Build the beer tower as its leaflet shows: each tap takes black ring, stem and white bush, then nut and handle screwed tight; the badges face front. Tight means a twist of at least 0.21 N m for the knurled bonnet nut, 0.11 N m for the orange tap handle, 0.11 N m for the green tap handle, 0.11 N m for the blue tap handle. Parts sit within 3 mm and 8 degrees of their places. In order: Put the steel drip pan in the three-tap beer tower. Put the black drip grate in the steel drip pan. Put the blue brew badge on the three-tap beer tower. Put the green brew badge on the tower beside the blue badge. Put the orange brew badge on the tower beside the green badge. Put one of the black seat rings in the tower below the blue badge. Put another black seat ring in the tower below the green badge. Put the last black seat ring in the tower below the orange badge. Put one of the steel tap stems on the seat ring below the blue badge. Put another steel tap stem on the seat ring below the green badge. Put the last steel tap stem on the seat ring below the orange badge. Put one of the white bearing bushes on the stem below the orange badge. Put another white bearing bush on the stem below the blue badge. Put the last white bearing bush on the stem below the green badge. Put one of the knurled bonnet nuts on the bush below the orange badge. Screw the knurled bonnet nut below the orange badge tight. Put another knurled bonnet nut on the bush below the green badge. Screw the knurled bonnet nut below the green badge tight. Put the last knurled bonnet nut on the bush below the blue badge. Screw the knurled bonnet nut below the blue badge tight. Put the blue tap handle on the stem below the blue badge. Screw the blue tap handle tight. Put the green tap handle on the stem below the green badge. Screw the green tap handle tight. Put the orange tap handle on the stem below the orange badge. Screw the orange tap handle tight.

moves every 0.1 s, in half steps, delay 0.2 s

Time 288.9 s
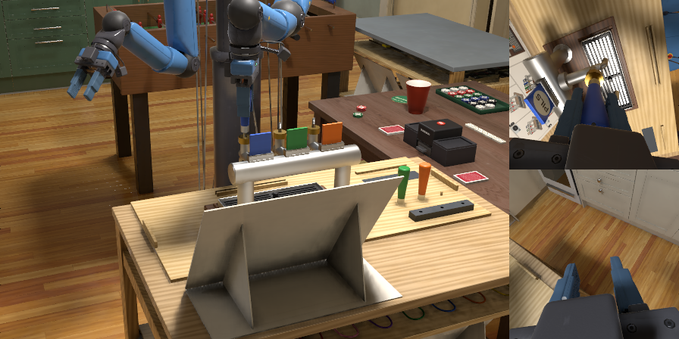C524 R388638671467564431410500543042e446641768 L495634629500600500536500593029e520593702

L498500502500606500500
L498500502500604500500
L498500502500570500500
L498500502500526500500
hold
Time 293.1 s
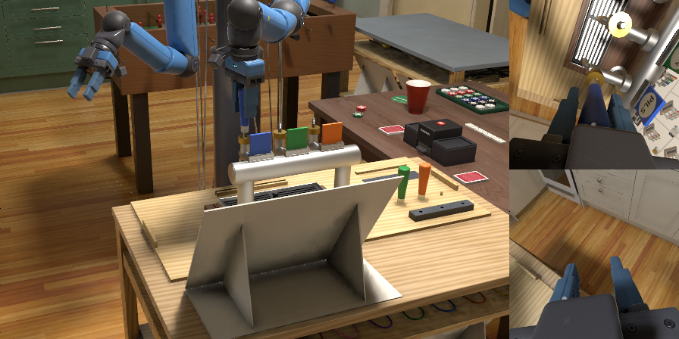C524 R388638671467564431410500543042e446641768 L494634629500600501563500423038e520593702

hold
L500500502498500500485
hold
hold
L500500500
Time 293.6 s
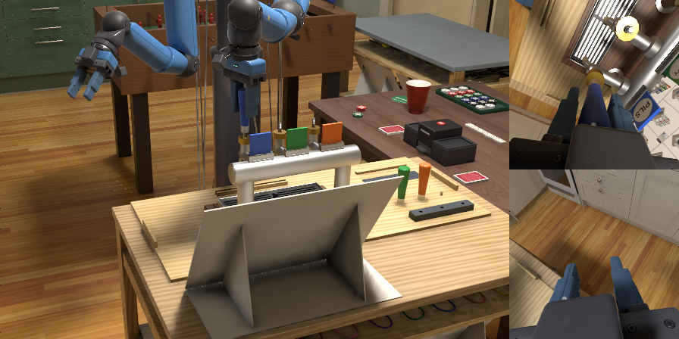C524 R388638671467564431410500543042e446641768 L494634629500600500565500424038e520594703

hold
hold
L500500500500518500492
L500500500500558500500
L500500500500592500500
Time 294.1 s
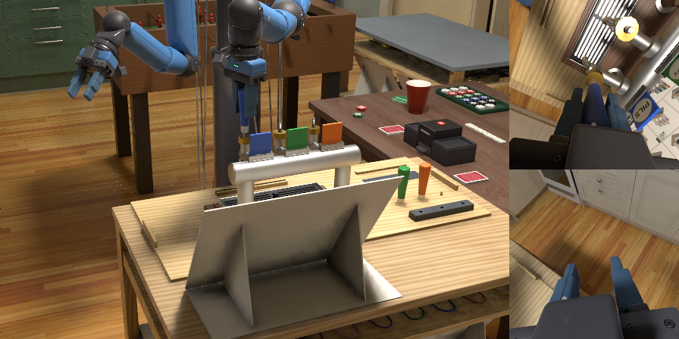C524 R388638671467564431410500543042e446641768 L494634629500600500561500421029e520593702

L500500500500604500500
L500500500500606500500
L500500500500606500500
L500500500500604500500
L500500500500604500500
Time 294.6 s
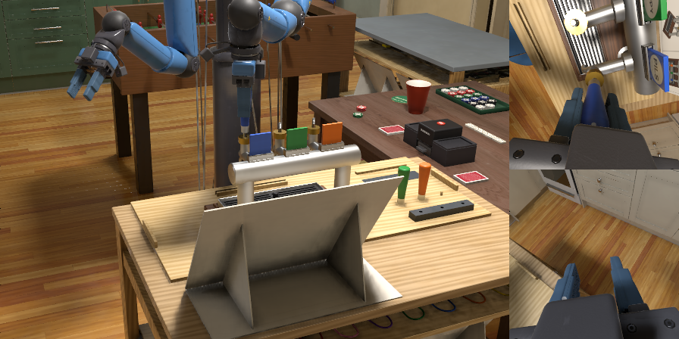C524 R388638671467564431410500543042e446641768 L494634629500600500471500404029e520593702

L500500500500606500500
L500500500500606500500
L500500500500606500500
L498500500500606500500
L498500500500606500500
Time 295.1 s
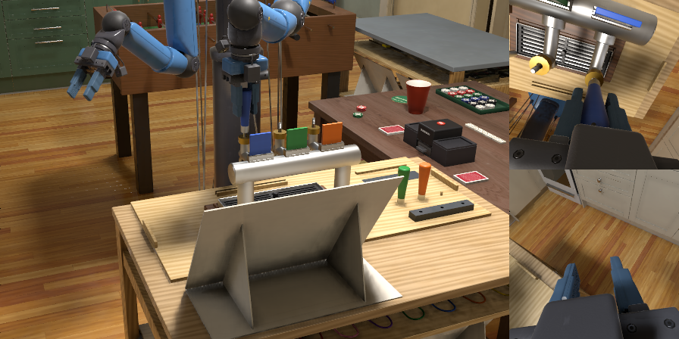C524 R388638671467564431410500543042e446641768 L494634629500600500404500473029e520593702

L498500500500604500500
L500500500500604500500
L500500500500606500500
L498500500500606500500
L498500500500606500500
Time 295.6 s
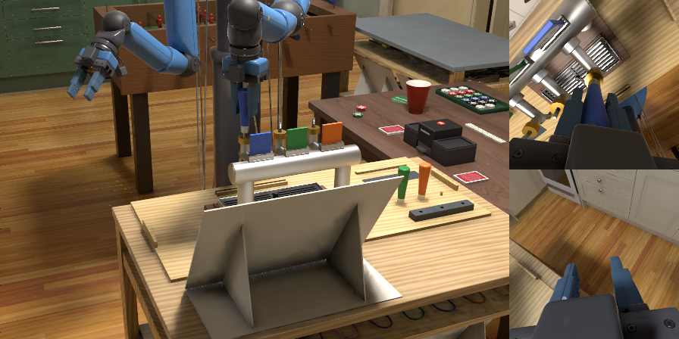C524 R388638671467564431410500543042e446641768 L494634629501600500426500567029e520593702

L498500500500606502500
L498500500500606502500
L498500500500604500500
L498500500500606500500
L498500500500606500500
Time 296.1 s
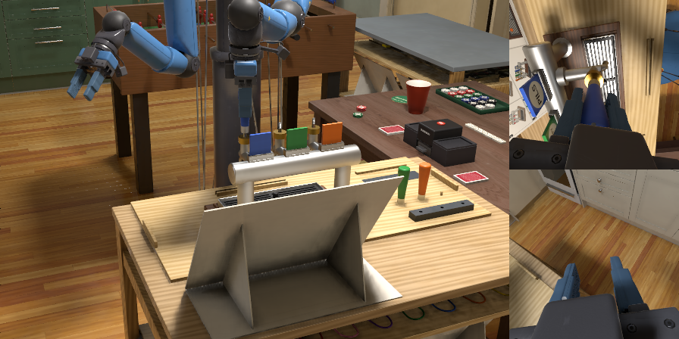C524 R388638671467564431410500543042e446641768 L494634629500600500526500596029e520593702

L498500500500606500500
L498500500500606500500
L498500500500606500500
L500500500500588500500
L500500500500548500500
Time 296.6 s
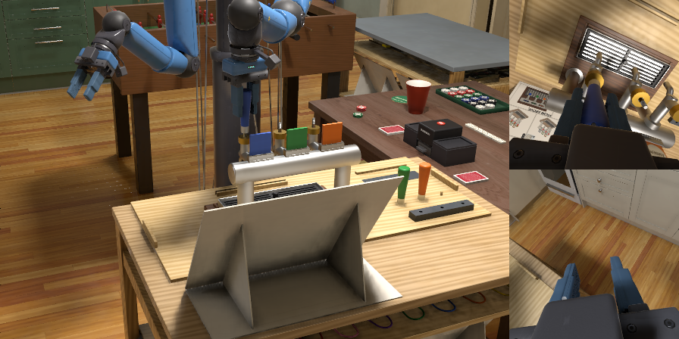C524 R388638671467564431410500543042e446641768 L494634629500600500592500538029e520593702

hold
hold
L498500500500500500510
L498500500500500500509
hold
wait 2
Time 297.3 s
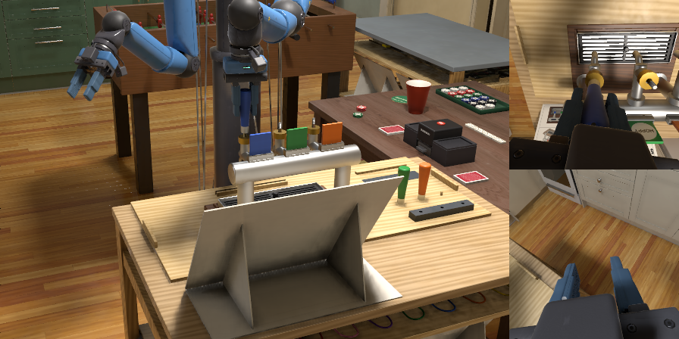C524 R388638671467564431410500543042e446641768 L494634629500600500598500518029e520593702

hold
L502498502500496500500
L502498502500464500500
L502500500500426500500
L500500500500406500500
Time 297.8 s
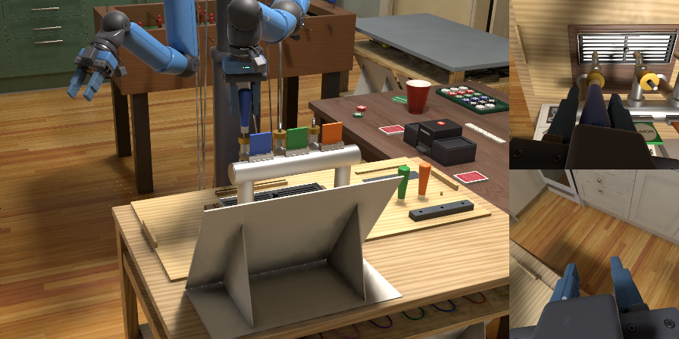C524 R387638671467564431410500543042e446641768 L494634629500600500596500529038e520593702

L500500500500400500500
L500500500500400500500
L500500500500400500500
L500500502500400500500
L500500502500402500500
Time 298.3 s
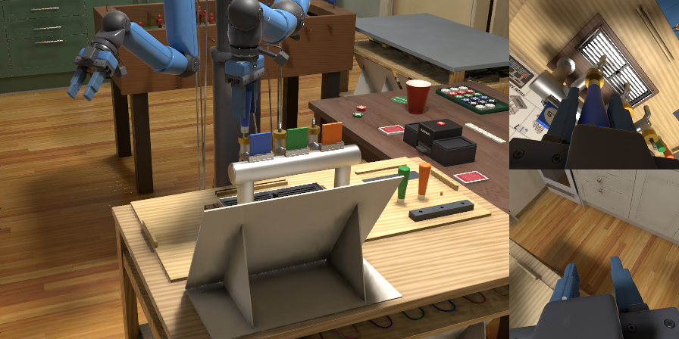C524 R387638671467564431410500543042e446641768 L494634629500600500534500594038e520593702

L500498500500402500500
L500498500500400500500
L500500500500400500500
L500500500500400500500
L500500502500400500500
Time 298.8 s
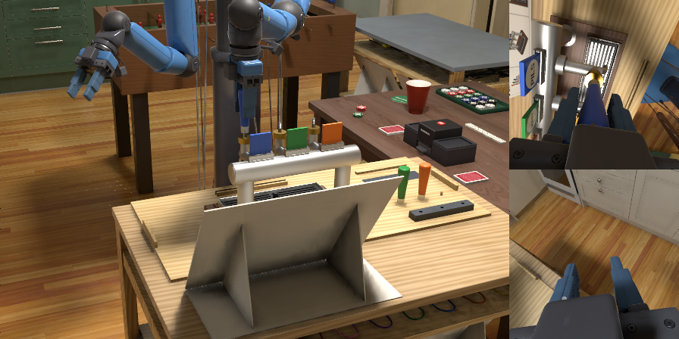C524 R388638671467564431410500543042e446641768 L494634629500600500443500582038e520594703

L500500502500400500500
L500500500500402500500
L500498500500402500500
L500498500500400500500
L500500500500400500500
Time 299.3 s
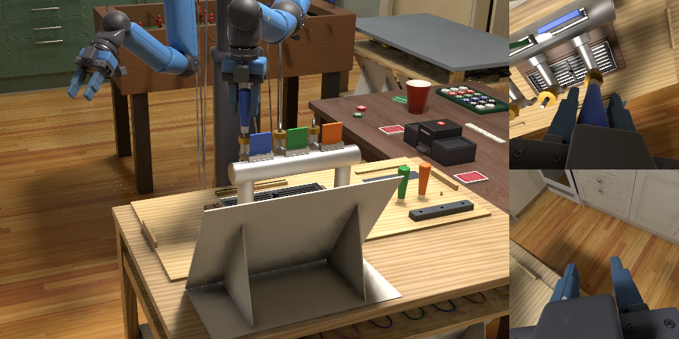C524 R388638671467564431410500543042e446641768 L494634629500600500400500502038e520594703

L500500500500400502500
L500498500500400502500
L500498502500400500500
L500500502500404500500
L500500500500436500500
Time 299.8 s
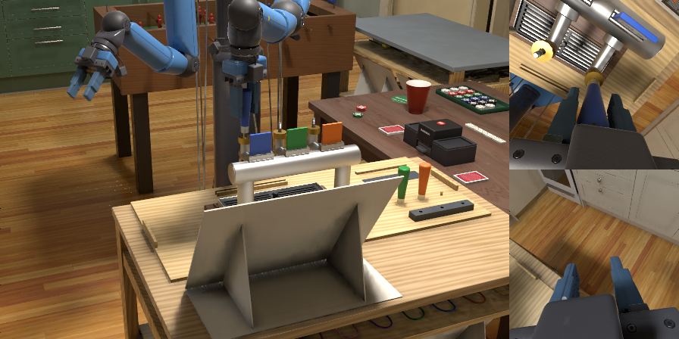C524 R388638671467564431410500543042e446641768 L494634629500600500441500419038e520593702

L500500500500474500500
hold
hold
L500498500500502500485
hold
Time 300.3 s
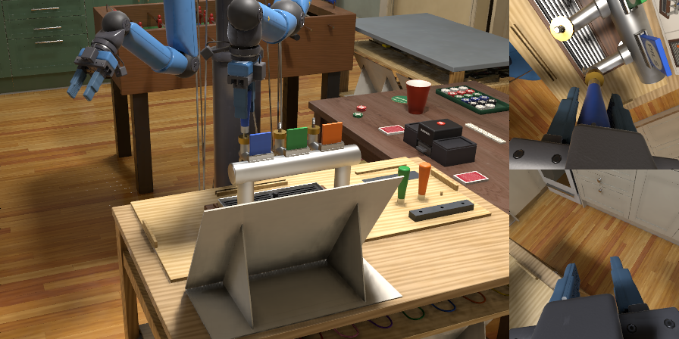C524 R388638671467564431410500543042e446641768 L494634629500600500467500406038e520593702

hold
hold
hold
hold
L500500500500502500500
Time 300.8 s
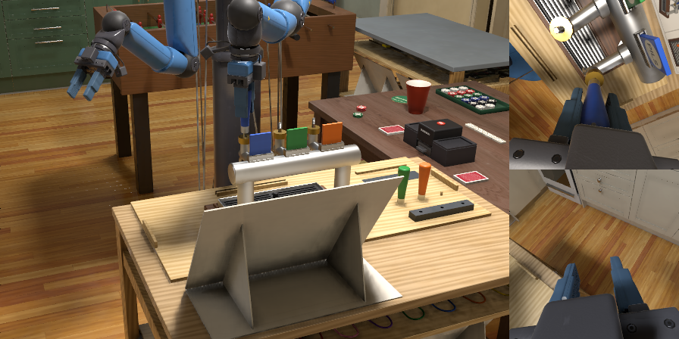C524 R388638671467564431410500543042e446641768 L494634629500600500466500406029e520593702

L500500500500534500492
L500500500500576500500
L500500500500596500500
L500500500500600500500
L500500500500600500500
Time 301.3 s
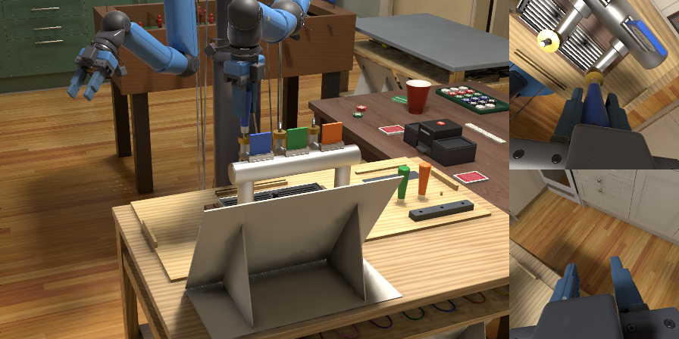C524 R388638671467564431410500543042e446641768 L494634629500600500427500431029e520593702

L500500500500602500500
L500500500500602500500
L500500500500602500500
L500500500500600500500
L498500500500600500500
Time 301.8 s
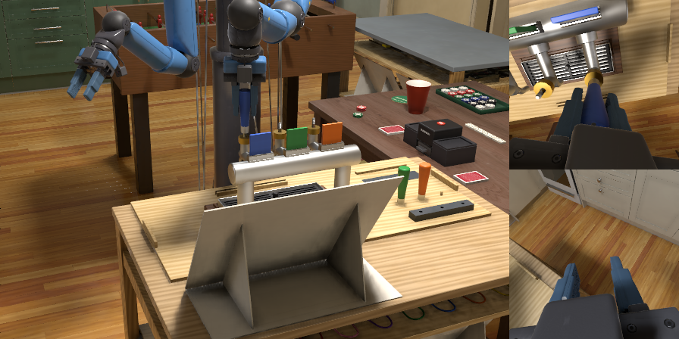C524 R388638671467564431410500543042e446641768 L494634629500600500402500521029e520593702

L498500500500602500500
L498500500500602500500
L498500500500602500500
L498500500500602500500
L498500500500600500500
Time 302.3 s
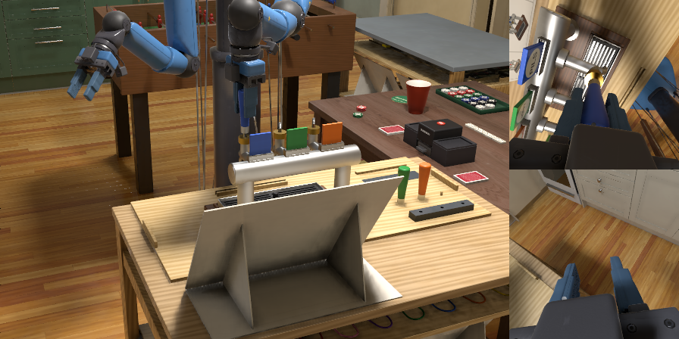C524 R388638671467564431410500543042e446641768 L495634629500600500462500592029e520593702

L498500500500600500500
L498500500500602500500
L498500500500600500500
L498500500500580500500
L498500502500554500500
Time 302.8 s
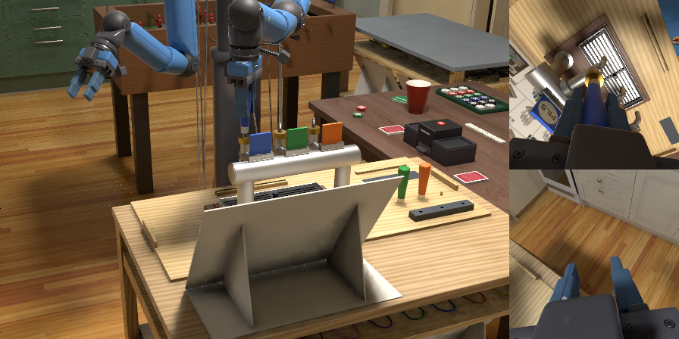C524 R388638671467564431410500543042e446641768 L495634629500600500553500585029e520593702

L498500502500540500500
L498500502500538500500
L498500502500538500500
L498500500500536500500
L498500500500526500500
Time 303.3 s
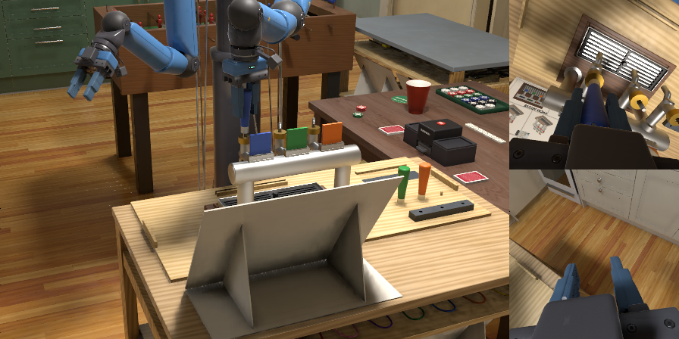C524 R388638671467564431410500543042e446641768 L494634629500600500583500555030e520593702

hold
hold
L500500500500502500513
hold
hold
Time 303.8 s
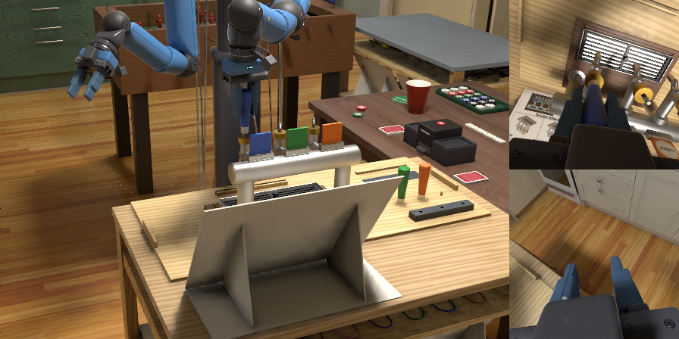C524 R388638671467564431410500543042e446641768 L494634629500600500589500546030e520594703

hold
L502498498
L506492489
L514486475
L520480464
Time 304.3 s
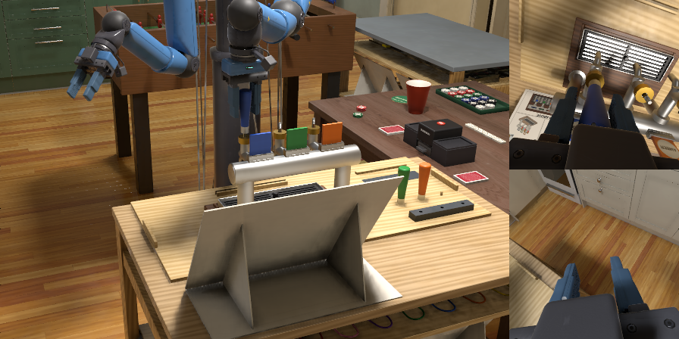C524 R387638671467564431410500543042e446641768 L495634628500600500589500546042e520592702

L525476457
L543482468498484502500
L567494486495462505500
L584502495495448505500
L595502497495440505500
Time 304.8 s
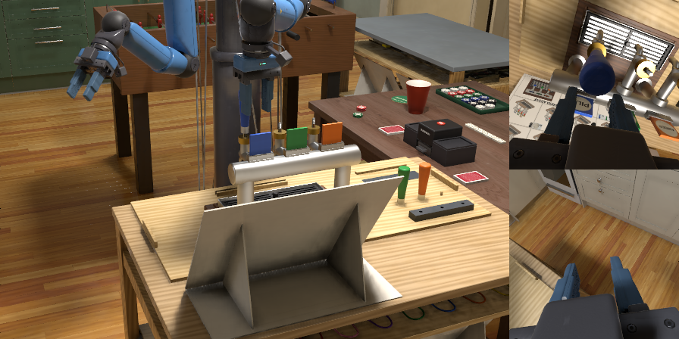C524 R387638671467564431410500543042e446641768 L505630619498600499582502557042e526585697

L598502501492438503500
L596504503492438503500
L595504507494438503500
L592504516494440503500
L590506525492440503500
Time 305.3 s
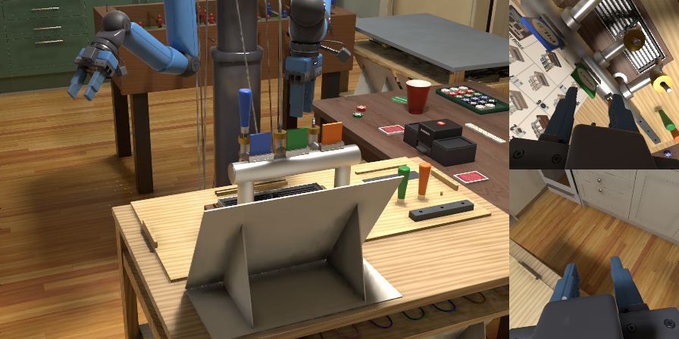C524 R388638671467564431410500543042e446641768 L532631620497600491536510593042e540598701

L590508535493440505500
L587512543491440506500
L584516552491438506500
L581526555495438505500
L576536551498438502500
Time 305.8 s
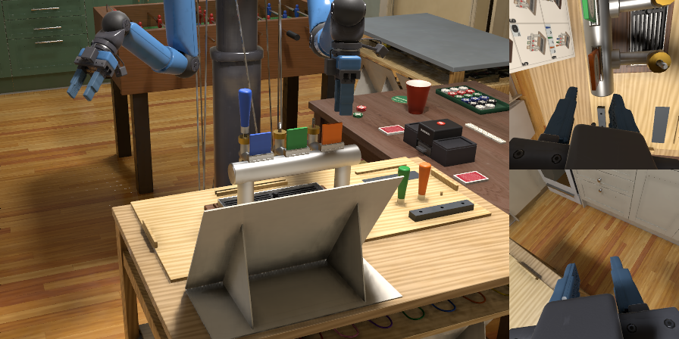C524 R388638671467564431410500543042e446641768 L558634631500598481472518594042e551613711

L570546549502438502500
L567556547504438501500
L563564544507440503500
L560570542509440505500
L556572543509440506500
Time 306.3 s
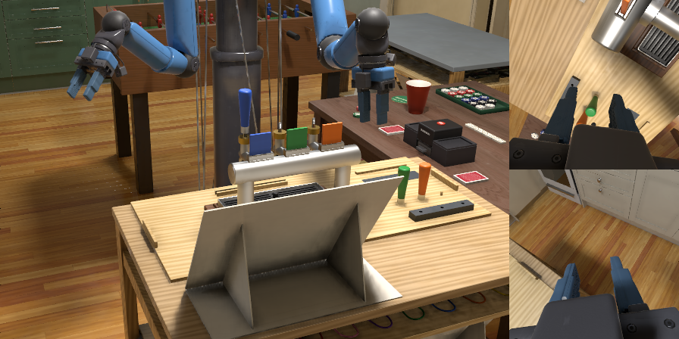C524 R387638671467564431410500543042e446641768 L575647643507599485428515567042e557622723

L554572541507440507500
L554574539508440509500
L553574537506442509500
L547566534505448507500
L540556529503454508500
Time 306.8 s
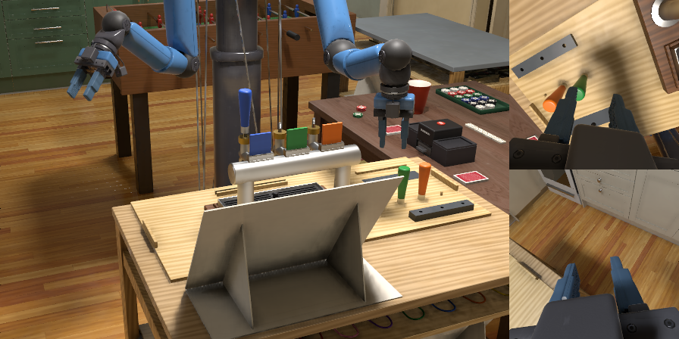C524 R388638671467564431410500543042e446641768 L591668654505600497402505518042e563626730

L530540521501464506500
L519526515501476504500
L510514508500488502500
hold
hold
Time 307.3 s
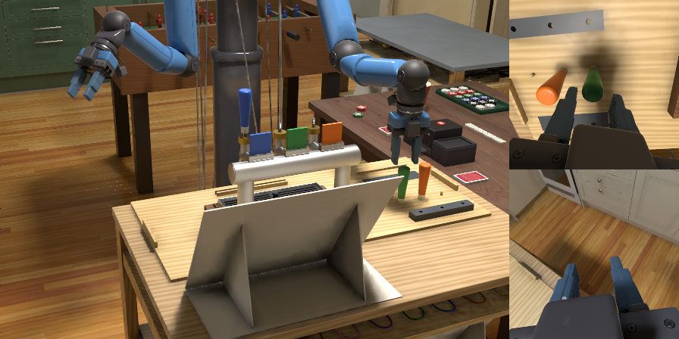C524 R388638671467564431410500543042e446641768 L598678659500600500401500488042e567627733

hold
L500510500
L498524500
L498536500
L500546500
L500552500
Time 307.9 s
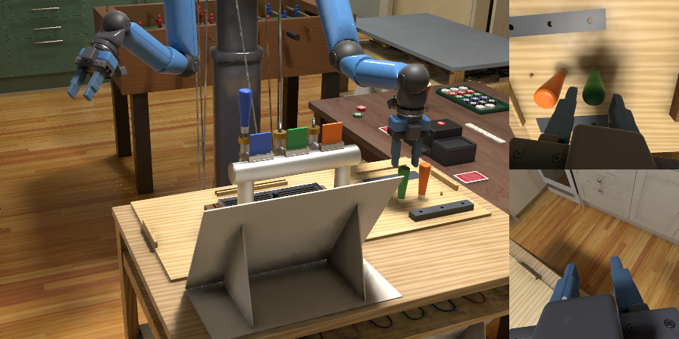C524 R388638671467564431410500543042e446641768 L598683659500600500401500488042e566627733

L500552500
L500542500
L500528500
L500514500
hold
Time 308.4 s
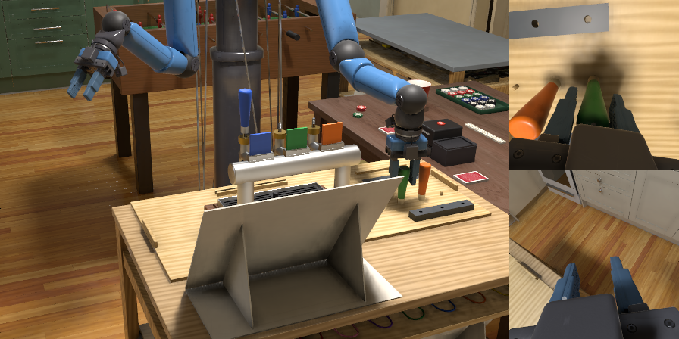C524 R388638671467564431410500543042e446641768 L598695659500600500401500488042e567627732

hold
hold
L500500502500500500460
L500500502500500500460
L500498500500500500460
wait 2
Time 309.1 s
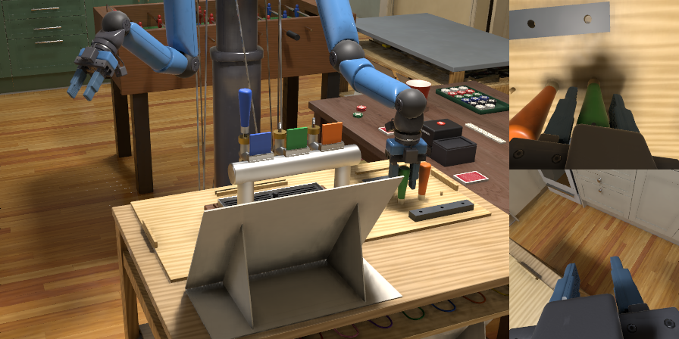C524 R388638671467564431410500543042e446641768 L598696659500600500401500488042e567627732

L500500500500500500470
L500496500
L500478500
L498462498
L482462493500492500500
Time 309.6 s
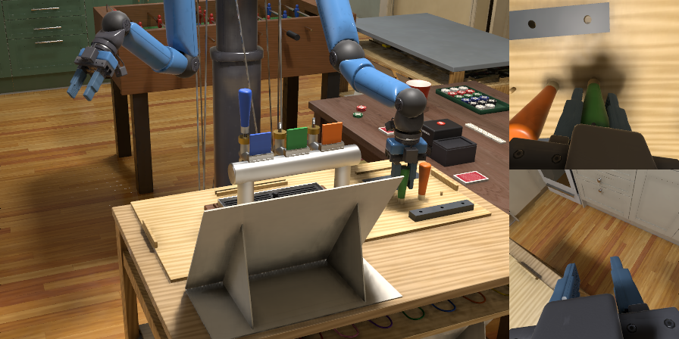C524 R388638671467564431410500543042e446641768 L598694659500600500401500488029e567627733

L463466486502482500500
L446464479502472500500
L437460475500468500500
L432456473500466500500
L432456473500466502500
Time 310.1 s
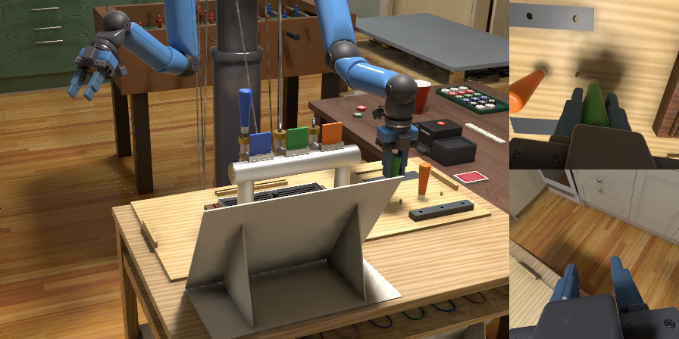C524 R388638671467564431410500543042e446641768 L587683655501600500405501470029e562627731

L443464478500472502500
L460474483500480500500
L478486492500488500500
hold
hold
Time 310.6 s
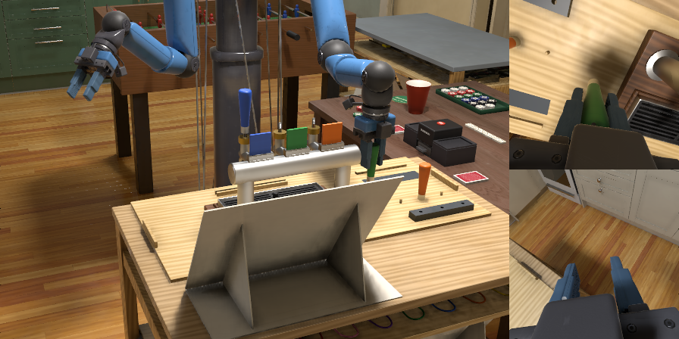C524 R387638671467564431410500543042e446641768 L574675650501600500414501448029e558626727

hold
hold
hold
B495505500
B488515500
B480523500
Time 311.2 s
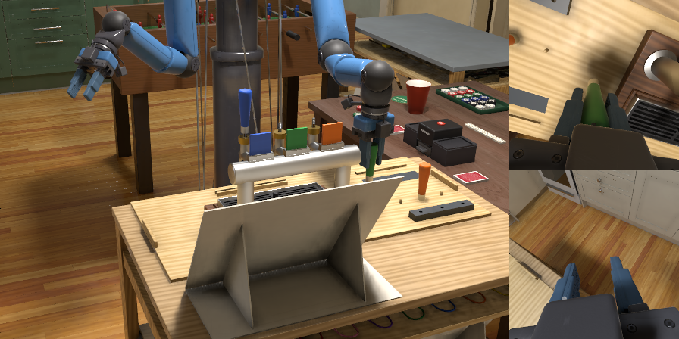C524 R388638671467564431410500543042e446641769 L574675650500600501414501448029e558626728

B476528501
L508496509 B476529501
R503496506500500500500 B479525500
B485516500
B494506500
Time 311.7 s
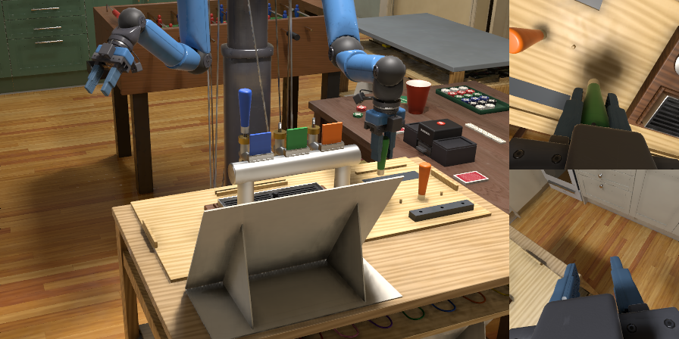C524 R400637686467564430410500543042e458641783 L586675664500600500415500448029e570626742

hold
hold
hold
hold
R508492509
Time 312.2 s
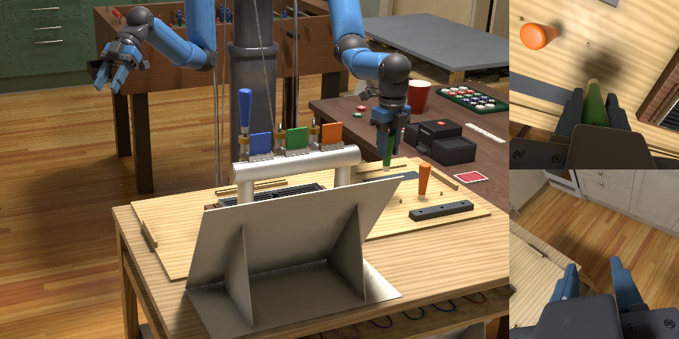C524 R400639686467565431410500543042e459642784 L587675665501600501414501448029e571625744

hold
hold
hold
hold
L484482491500484500500
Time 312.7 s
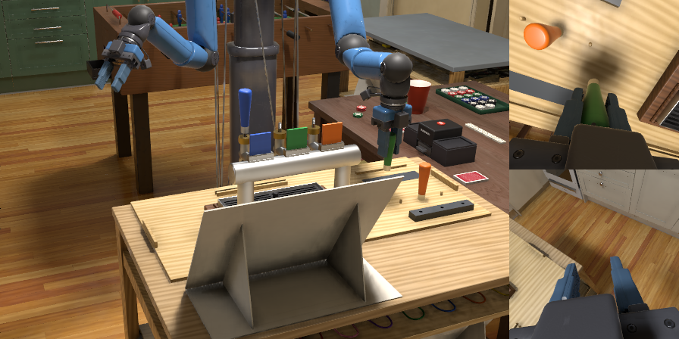C524 R402638688467564431410500543042e460642785 L588675667500600500415500448029e571626744

L468462481500466500500
L452444472500452500500
L443436465500444500500
L438432462500442500500
L436432461500442500500
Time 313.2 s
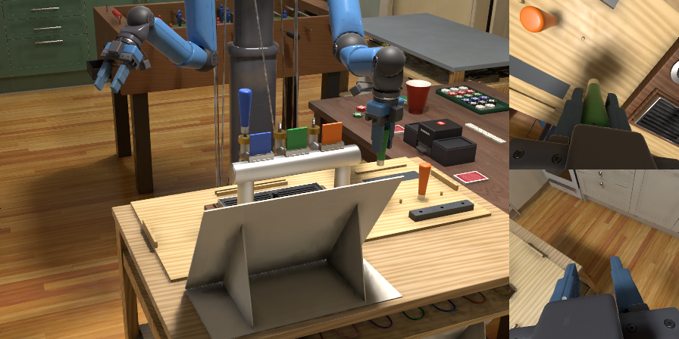C524 R402638688467564431410500543042e459642785 L580666662500600500432501426029e568621738

L436434461500446500500
L438434462500452502500
L438434460500458502500
L436436459498464500500
L434438459498470500500
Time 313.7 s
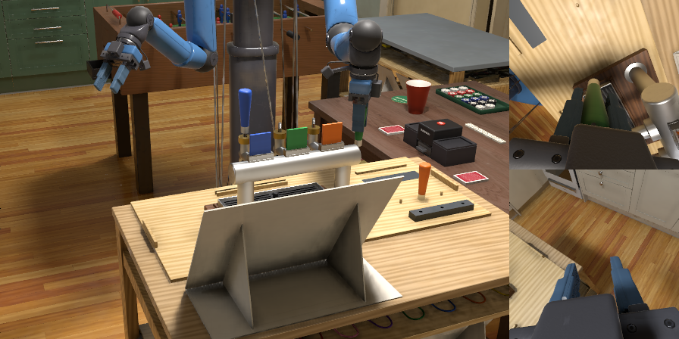C524 R401638687467564431410500543042e459642785 L562648651500600501477501403029e561610726

L432440459500474500500
L426446462500478500500
L419456468500478500500
L411470477498478500500
L406482486498478500500
